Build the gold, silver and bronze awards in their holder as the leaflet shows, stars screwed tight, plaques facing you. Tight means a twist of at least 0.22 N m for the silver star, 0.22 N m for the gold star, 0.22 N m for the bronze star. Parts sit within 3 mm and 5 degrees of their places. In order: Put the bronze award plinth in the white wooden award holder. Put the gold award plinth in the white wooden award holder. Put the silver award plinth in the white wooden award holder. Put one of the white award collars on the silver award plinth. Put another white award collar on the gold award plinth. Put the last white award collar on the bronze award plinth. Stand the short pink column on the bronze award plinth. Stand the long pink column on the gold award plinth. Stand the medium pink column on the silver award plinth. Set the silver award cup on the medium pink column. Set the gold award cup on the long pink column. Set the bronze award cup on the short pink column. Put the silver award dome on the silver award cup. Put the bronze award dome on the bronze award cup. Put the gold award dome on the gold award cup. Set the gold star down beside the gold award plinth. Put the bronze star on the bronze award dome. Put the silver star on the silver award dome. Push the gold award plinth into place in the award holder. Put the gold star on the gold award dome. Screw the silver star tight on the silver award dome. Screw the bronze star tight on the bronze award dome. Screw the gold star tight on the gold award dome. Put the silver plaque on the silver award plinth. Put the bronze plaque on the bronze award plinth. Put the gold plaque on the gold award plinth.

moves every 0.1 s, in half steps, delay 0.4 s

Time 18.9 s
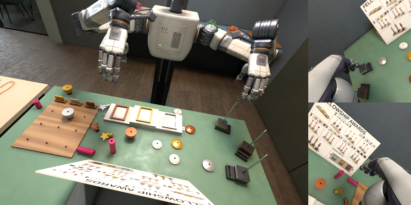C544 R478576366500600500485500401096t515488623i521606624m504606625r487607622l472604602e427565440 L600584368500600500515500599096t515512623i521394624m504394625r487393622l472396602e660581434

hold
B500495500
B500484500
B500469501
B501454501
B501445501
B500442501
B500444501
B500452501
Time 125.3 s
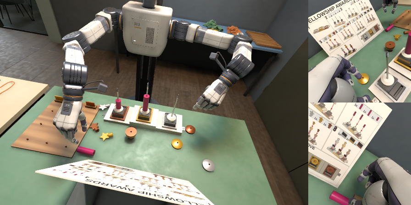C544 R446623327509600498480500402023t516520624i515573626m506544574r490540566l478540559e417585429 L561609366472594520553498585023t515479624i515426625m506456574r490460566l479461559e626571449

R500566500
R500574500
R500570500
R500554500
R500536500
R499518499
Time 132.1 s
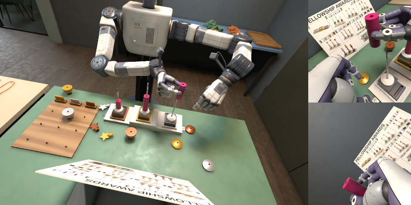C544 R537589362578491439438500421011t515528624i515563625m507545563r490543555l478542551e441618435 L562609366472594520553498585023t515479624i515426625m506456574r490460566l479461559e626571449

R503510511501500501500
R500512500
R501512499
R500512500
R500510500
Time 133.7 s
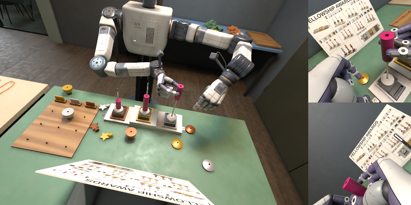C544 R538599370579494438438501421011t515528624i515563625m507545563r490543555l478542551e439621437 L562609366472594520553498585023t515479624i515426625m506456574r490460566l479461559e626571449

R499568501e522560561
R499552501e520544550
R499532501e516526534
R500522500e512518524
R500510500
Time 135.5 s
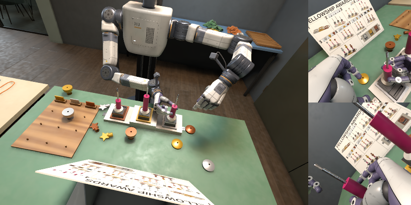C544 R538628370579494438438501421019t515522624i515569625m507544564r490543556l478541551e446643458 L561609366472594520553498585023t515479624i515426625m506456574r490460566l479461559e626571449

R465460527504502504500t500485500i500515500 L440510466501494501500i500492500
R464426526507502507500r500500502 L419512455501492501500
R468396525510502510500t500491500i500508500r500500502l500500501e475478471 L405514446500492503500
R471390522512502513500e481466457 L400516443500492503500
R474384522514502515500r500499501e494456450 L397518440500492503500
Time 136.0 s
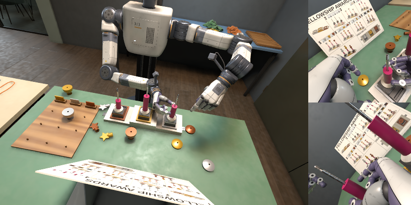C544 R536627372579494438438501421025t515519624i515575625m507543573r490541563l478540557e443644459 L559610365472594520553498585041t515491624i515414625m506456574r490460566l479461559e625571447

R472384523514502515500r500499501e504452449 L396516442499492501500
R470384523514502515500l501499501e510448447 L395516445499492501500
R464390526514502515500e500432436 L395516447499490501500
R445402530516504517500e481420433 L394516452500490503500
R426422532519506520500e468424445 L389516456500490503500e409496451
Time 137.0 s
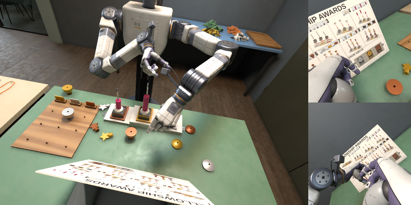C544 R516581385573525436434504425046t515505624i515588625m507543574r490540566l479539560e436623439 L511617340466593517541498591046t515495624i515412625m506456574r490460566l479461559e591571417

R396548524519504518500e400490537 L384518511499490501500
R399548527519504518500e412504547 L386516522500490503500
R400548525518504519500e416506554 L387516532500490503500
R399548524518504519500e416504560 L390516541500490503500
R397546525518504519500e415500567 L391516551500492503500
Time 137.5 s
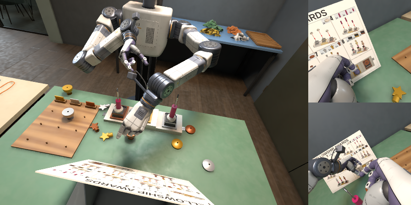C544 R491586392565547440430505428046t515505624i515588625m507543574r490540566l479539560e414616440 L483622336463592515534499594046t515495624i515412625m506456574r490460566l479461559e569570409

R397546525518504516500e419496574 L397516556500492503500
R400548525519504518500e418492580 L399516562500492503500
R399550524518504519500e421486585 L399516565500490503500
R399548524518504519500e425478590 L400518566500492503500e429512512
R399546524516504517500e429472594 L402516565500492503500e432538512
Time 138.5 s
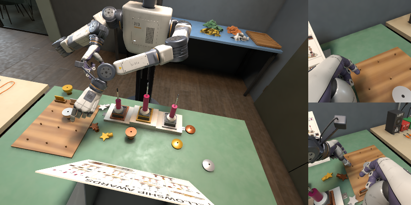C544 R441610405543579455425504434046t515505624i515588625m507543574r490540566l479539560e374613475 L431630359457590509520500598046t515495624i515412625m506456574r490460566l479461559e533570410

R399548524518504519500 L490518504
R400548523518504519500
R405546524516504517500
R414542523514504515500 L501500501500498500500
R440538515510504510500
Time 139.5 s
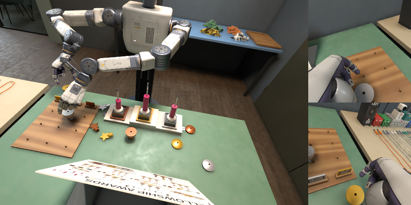C544 R394634418516596478420500440046t515505624i515588625m507543574r490540566l479539560e358586512 L413634371455589506514500599046t515495624i515412625m506456574r490460566l479461559e518585416

R501500499
L500506500
L500518500
L500532500
L501542499
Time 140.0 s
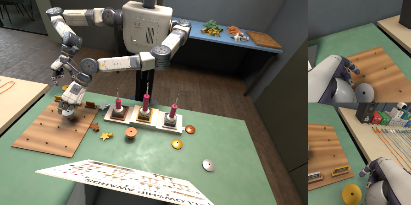C544 R392636418515597479420500440046t515505624i515588625m507543574r490540566l479539560e358586512 L413634371455589506514500599046t515495624i515412625m506456574r490460566l479461559e518585416

L501542499e498534507
L503536500e501536507
L500524500t500495500i500505500
L501516499
Lt500495500i500505500
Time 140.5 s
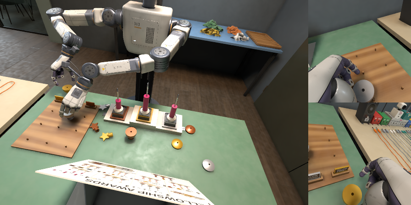C544 R392636418515597479420500440046t515505624i515588625m507543574r490540566l479539560e358586512 L413641371455589506514500599046t515495624i515412625m506456574r490460566l479461559e518588417

L500504500500502500500t500496500i500505500
Lt500496500i500505500
Li500505500
Lt500496500i500505500
Li500505500
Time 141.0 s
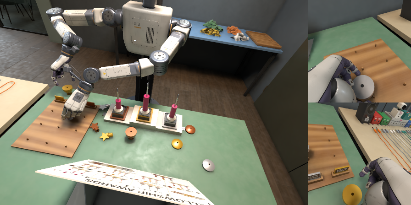C544 R392636418515597479420500440046t515505624i515588625m507543574r490540566l479539560e358586512 L413645371455589507514500599038t515490624i515417625m506456574r490460566l479461559e518593418

Lt500499500i500502500
Lt501494499i501506499m500500499r500500499l500500499
Lt501490499i501510499m500500497r500500497l501500497
Lt501488499i501511499
L500490500t501487499i501512498m500500497r500500497l501499497
L503472500i501512498m500500497r500500497l501499497
L524454496m500500497r500500497
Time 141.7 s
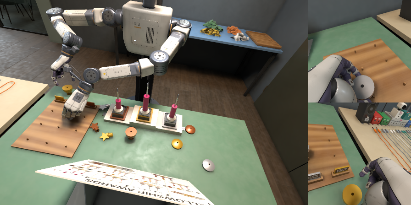C544 R392636418515597479420500440046t515505624i515588625m507543574r490540566l479539560e358586512 L413645371455589507515500599031t515486624i515423625m506456574r490460565l478461559e518593418

L557446490500498500500m500500497r500500497l500500498
L587444484
L604446479500496500500t500487498m500500497r500499497l500500498e607472465
L610448473500494500500e604468470
L608450469500490500500m500500497l500499498e602472480
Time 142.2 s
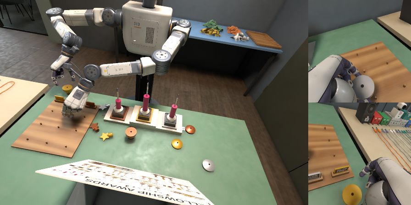C544 R392636418515597479420500440046t515505624i515588625m507543574r490540566l479539560e358586512 L416640371455589507515500599030t515485624i515424625m506456569r490460560l479460554e520591416

L608452469500488500500e598474487
L610452468501488501500i501512498m500499498r499499499e595474493
L610452468501488499500e589472498
L610452471501486499500m500499499r499499499l500499500e589474504
L610454476501486499500e592476510
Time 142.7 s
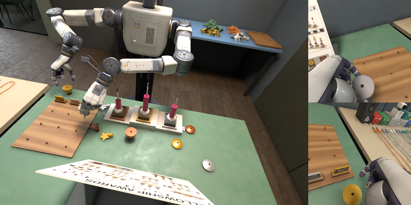C544 R392636418515597479420500440046t515505624i515588625m507543574r490540566l479539560e358586512 L441627365455589503509501600030t515485624i515424625m506456565r491459557l479460552e543585409

L611452481500486500500e590476514
L612452485500486500500e589474518
L613450489500486500500
L612452496501486499500
L612450502501486499500
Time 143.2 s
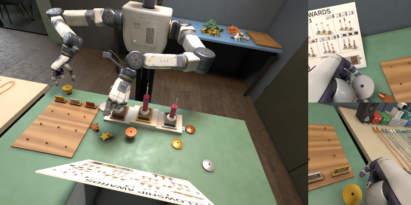C544 R392636418515597479420500440046t515505624i515588625m507543574r490540566l479539560e358586512 L467616357455589499497500600031t515485624i515424625m506455563r490458556l478458551e566579409

L610452509500488500500e584474539
L613452515500486500500
L613450523500486500500
L609452531501486499500
L606452537501488499500
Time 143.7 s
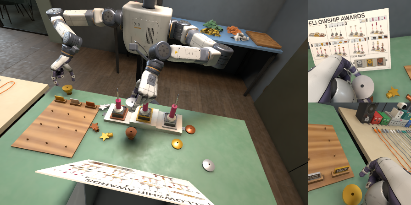C544 R392636418515597479420500440046t515505624i515588625m507543574r490540566l479539560e358586512 L494604356455589493485500599031t515485624i515424625m506455563r490458556l478458551e587574415

L603454543501488499500
L605452544500488500500e570486569
L606454545500486500500e566484573
L601462542501488501500
L594480541503488500500
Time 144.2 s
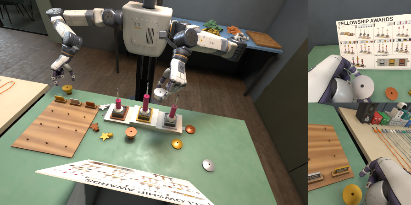C544 R392636418515597479420500440046t515505624i515588625m507543574r490540566l479539560e358586512 L521592362456589488474500597031t515485624i515424625m506455563r490458556l478458551e607569427

L570502530501492499500
L538522517
L513528505
L501518499
L499506499
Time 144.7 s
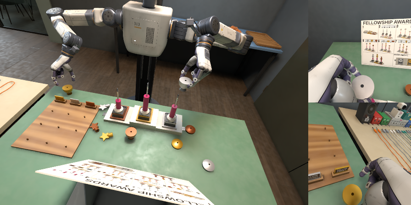C544 R392636418515597479420500440046t515505624i515588625m507543574r490540566l479539560e358586512 L545584372457589484464500593031t515485624i515424625m506455563r490458556l478458551e623568444

hold
hold
L490500495
L479502492
L468504486
L464504485500498503500
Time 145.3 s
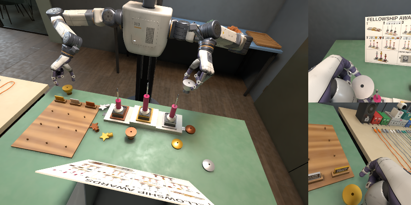C544 R392636418515597479420500440046t515505624i515588625m507543574r490540566l479539560e358586512 L548588374458589483463500593031t515485624i515424625m506455563r490458556l478458551e626570449

L466504488
L476504492
L487506495
L496510498
L500514500
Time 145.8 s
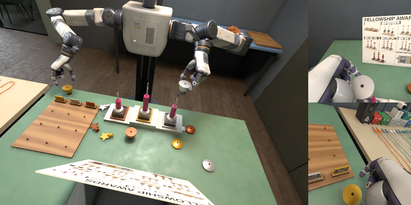C544 R392636418515597479420500440046t515505624i515588625m507543574r490540566l479539560e358586512 L543589372458589483463500593031t515485624i515424625m506455563r490458556l478458551e623569444

L501518501
L500526500
L500536500
L500552500
L500566500e510516510
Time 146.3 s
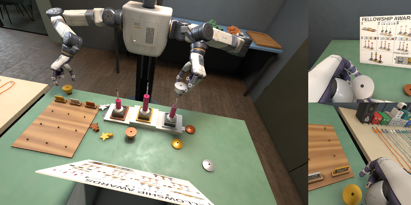C544 R392636418515597479420500440046t515505624i515588625m507543574r490540566l479539560e358586512 L540590370457589483463500593031t515485624i515424625m506455563r490458556l478458551e622570442

L500564500e507516507
L500550500e505514506
L500534500e503510503
L500522500
hold
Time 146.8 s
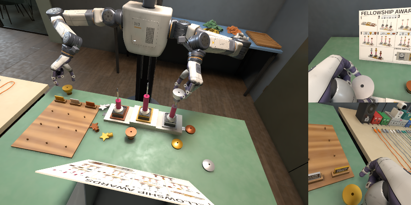C544 R392636418515597479420500440046t515505624i515588625m507543574r490540566l479539560e358586512 L540601370457589483463500593031t515485624i515424625m506455563r490458556l478458551e623573443

hold
L500500500
hold
hold
R500512500 Lt501494499i501506499
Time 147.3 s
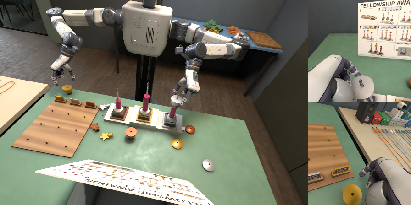C544 R392636418515597479420500440046t515505624i515588625m507543574r490540566l479539560e358586512 L540609370457589483463500593031t515485624i515424625m506455563r490458556l478458551e623575444

R500526500 Lt500501500i500501500
R500540500 Lt500502500i500498500
R500546500 Lt500504500i500496500
R500540500 Lt500508500i500490500m500501503r500501502l500501501
R501532501t500505500i500494500 L500498500t500507500m500501507l500502504
R500520500 L500490500t500503500i500495500m500502507r500501506l500501503
R500512500t500505500i500494500 L500480500m500501507r500501504l501501505
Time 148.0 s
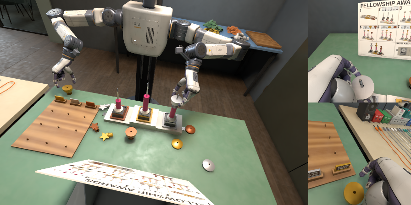C544 R392641418515597479420500440046t515505624i515588625m507543574r490540566l479539560e358587512 L540609370457589483463500593034t515487624i515422625m506455563r490458556l478458551e623575444

R500506500t500504500i500495500 L500474500m500500505
Rt500504500i500495500 L500476500r500500502l501501504
R500500500t500504500i500495500 L500484500r500500502l500500502
Rt500504500i500495500 Lr500500502l500500502
Rt500504500i500500501 Lr500500502
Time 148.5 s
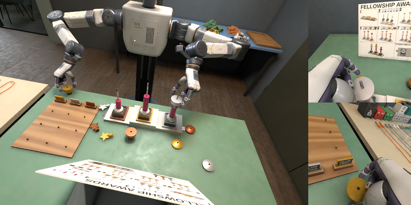C544 R393647418515597479420500440037t515510624i515582625m507543574r490540566l479539560e359590512 L540607370457589483463500593043t515493624i515413625m506457572r490460562l478460556e623575444

Rt500503500i500497500r500500499l500500499 Lr500500502
Rt501507500i501492499m500500498r500500498l500501498
Rt501510499i501487498m500500497r500500497l501500497
Ri501489498m500500497r500500497l501500497
R500496500t501513498i501487498m500500497r500500497l501500497
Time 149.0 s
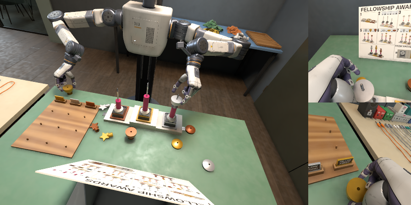C544 R393647418515597479420500440032t515514624i515578626m507543574r490540566l479539560e359590512 L540604370457589483463500593043t515493624i515413625m506456574r490460565l478461559e623574443

R500482500m500500497r500500497
R506462497499498499500i501488498m500500497r500500497l500500498
R532446484499490499500m500500497r500500497l500500498
R563438471501480499500
R585436459500474500500m500500497r500501497l500501498
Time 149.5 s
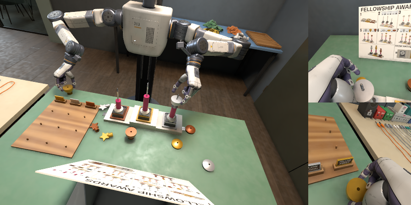C544 R393647418515597479420500440030t515515624i515576625m507544570r490540562l479539556e359590512 L540604370457589483463500593043t515493624i515413625m506456574r490460566l478461560e623574443

R590436456500472500500
R595436455500470500500
R595436455500468500500m500501498r499501499l500501499
R595436455500468500500
R593436453500470500500
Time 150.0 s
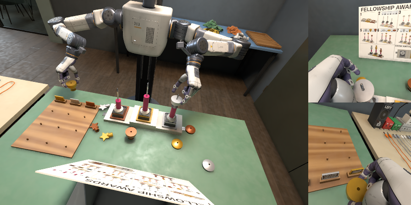C544 R404634412518597481428500430030t515515624i515576625m507544565r491540558l479540553e360596505 L540604370457589483463500593043t515493624i515413625m506456574r490460566l478461560e623574443

R595436455500470500500t500512499r500502499l500501499
R595436455500470500500
R595436455500470500500
R593436453500470500500e558472401
R592436455500470500500e562468408
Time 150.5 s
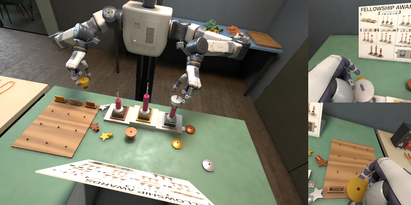C544 R427618401522597487448500414030t515515624i515576625m507545563r490541557l478541551e370608479 L540604370457589483463500593043t515493624i515413625m506456574r490460566l478461560e623574443

R595434455499470499500e565464414
R595434455499470499500
R595436455499470499500
R595436455499470499500
R595436455499470499500
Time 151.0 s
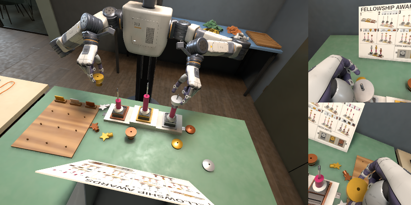C544 R450603390524597493471501404031t514515624i515576625m507545563r490543556l478542551e384604454 L540604370457589483463500593043t515493624i515413625m506456574r490460566l478461560e623574443

R595436455500472500500
R595438457500472500500
R597452466497476500500e576450461
R594470477497482500500e553446475
R577490491499490499500e530450485
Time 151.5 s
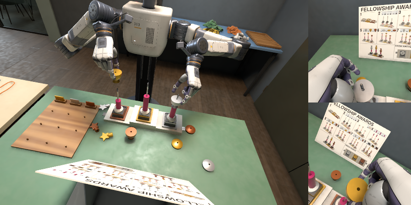C544 R473587379526597500496500400031t514515624i515576625m507545563r490543556l478542551e402594437 L540604370457589483463500593043t515493624i515413625m506456574r490460566l478461560e623574443

R551502499e509462495
R524508502e497480500
Re496494501
hold
hold
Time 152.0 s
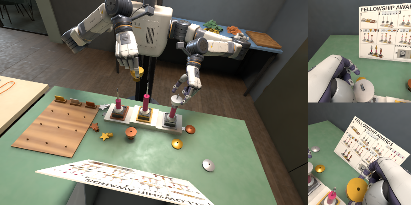C544 R494579374525597504512500401031t514515624i515576625m507545563r490543556l478542551e417580428 L540604370457589483463500593043t515493624i515413625m506456574r490460566l478461560e623574443

hold
R511500500
R521500502
R534502504501500501500
R540504504
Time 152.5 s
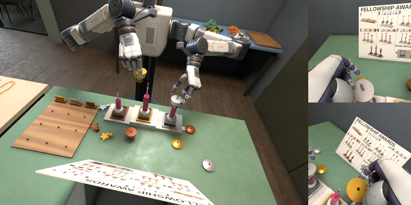C544 R496580374526597503512500401031t514515624i515576625m507545563r490543556l478542551e417578428 L540604370457589483463500593043t515493624i515413625m506456574r490460566l478461560e623574443

R537504504
R528504504
R514506500
R506512500
R500516500 L500500500
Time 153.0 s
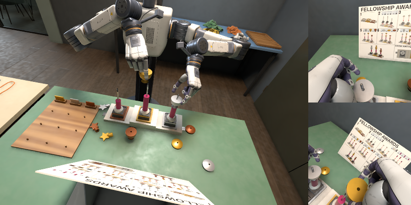C544 R503580374525597504512501401031t514515624i515576625m507545563r490543556l478542551e422577427 L540604370457589483463500593043t515493624i515413625m506456574r490460566l478461560e623574443

R500518500
R500524500
R500534500
R499552501
R500568500
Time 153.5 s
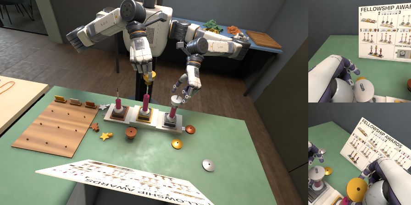C544 R505583375525597504512501401031t514515624i515576625m507545563r490543556l478542551e424578426 L540604370457589483463500593043t515493624i515413625m506456574r490460566l478461560e623574443

R500564500
R499552499
R500534500
R500522500
hold
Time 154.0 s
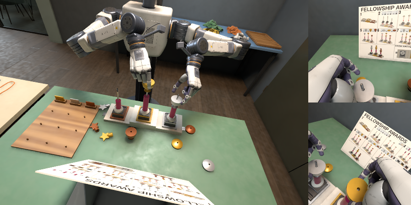C544 R506594375525597504512501401031t514515624i515576625m507545563r490543556l478542551e422585427 L540604370457589483463500593043t515493624i515413625m506456574r490460566l478461560e623574443

hold
R500500500
hold
hold
Rt501507499i501494499 L517496506t500502500i500497500
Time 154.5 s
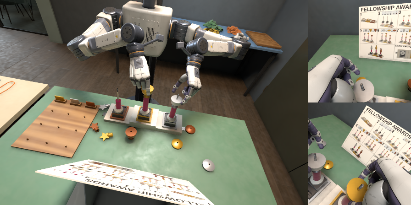C544 R505601374525597504512501401031t514515624i515576625m507545563r490543556l478542551e421590428 L540604370457589483463500593043t515493624i515413625m506456574r490460566l478461560e623574443

Rt501500500i500499500 L538494508
Rt500498500i500502500 L561502492502500493500i500498500
Rt500496500i500504500 L574520468505500487500
R500500500t500492500i500510500m500499503r500499502l500499501 L575540443506500483500
R499498499m500500506r500497503l501497503 L567554426508500482500e491504484
R499484499t500497500m500500506r500498506l500499504 L562560417508500479500e482504470
R492470497t500498500i500503500m500500506r500499504l500499503 L562562414508500479500e476506463
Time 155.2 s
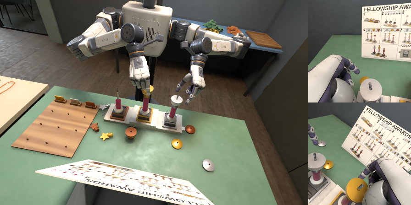C544 R505601375525597504512501401033t515513624i515577625m507545563r490543556l478542551e421590428 L546604371458589483463500593046t515495624i515411625m506456574r490460566l478461560e626574448

R465474489500498500500t500499500m500499505l501499506 L563562416508500479500e470508457
R441492476500496497500m500499504r500500502 L563560416508498479500
R440534460503490492500r500500502e454524518 L560560415506498478500
R459572448505484487500r500500502 L560560415506498478500
R475596441503482486500r500500502 L562562414506500478500
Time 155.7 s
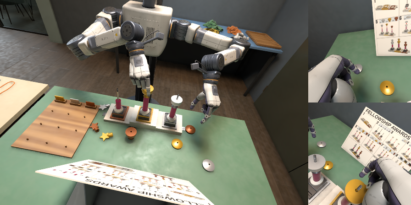C544 R505598374525597504512501401045t515506624i515587625m507544570r490540561l478540554e421588428 L563616354472596490463499593046t515495624i515411625m506456574r490460566l478461560e624576444

R485602440502482484500r500500502 L559564414508500479500
R485600440502484484500r500500502 L533566419506500480500
R483600442502482484500 L506562425505498485500
R483592444502484484500 L480548447
R486584450502486487500 L474530470
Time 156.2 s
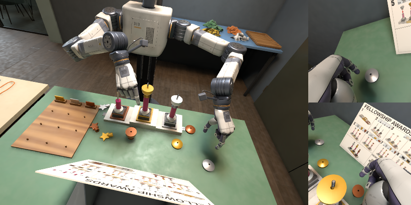C544 R494607365531595509521502402046t515505624i515588625m507543574r490540564l479539559e414595432 L579631334489599496463499593046t515495624i515411625m506456574r490460566l478461560e614578433

R492564466500490492500 L481514488497500497500
R498546483
R499522493
hold
hold
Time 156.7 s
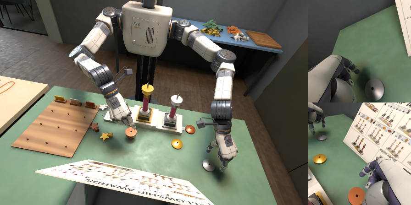C544 R491630352541590516535501406046t515505624i515588625m507543574r490540566l479539559e418606434 L581644319499600501462499593046t515495624i515411625m506456574r490460566l478461560e598584421

L500500500
hold
R501506501
R500518503501500499500
R500534503
R499544501
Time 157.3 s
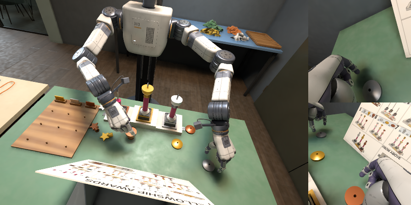C544 R490636349542589517537500407046t515505624i515588625m507543574r490540566l479539559e420608434 L580644319500600500462500593046t515495624i515411625m506456574r490460566l478461560e597584420

R500544500
R499536501
R501526501t500504500i500495500
R500516500e499502501
R500510500t500504500i500495500e497498500
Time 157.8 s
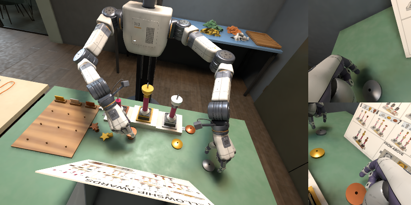C544 R490642350542589517537500407046t515505624i515588625m507543574r490540566l479539559e421611435 L580644319500600500462500593046t515495624i515411625m506456574r490460566l478461560e597584420

Rt500504500i500495500
Ri500495500
Rt500504500i500495500
Rt500504500i500495500
Ri500495500
